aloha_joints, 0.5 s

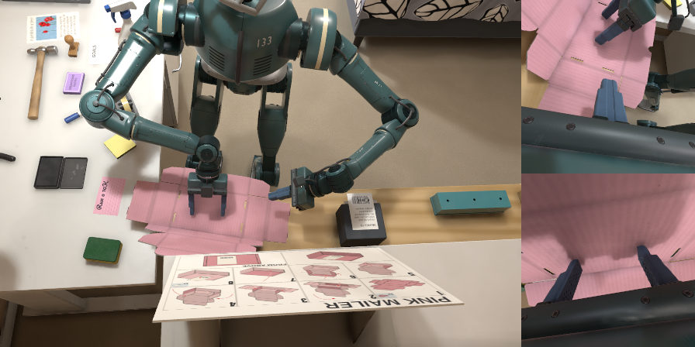R joints 79 25 -100 109 -138 76 -92, 488 -41 68, 55 5 -83, -9 100 0, 80. L joints 49 59 -54 107 -72 60 -53, 444 146 138, 8 -77 -64, -100 -10 -1, 0. Torso joints 313. Base. Camera 909 65 1223, -44 3 -90, -10 99 8
[0.854, 1.026, -0.948, 1.864, -1.249, 1.041, -0.925, 0.00, 1.381, 0.444, -1.747, 1.900, -2.415, 1.323, -1.605, 0.73, 0.313, 0.000, 0.000, 0.000]

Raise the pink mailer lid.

[0.607, 1.155, -1.069, 2.393, -2.019, 0.633, -0.100, 0.00, 1.386, 0.402, -1.691, 1.716, -2.091, 1.323, -1.783, 0.73, 0.312, 0.000, 0.000, 0.000]
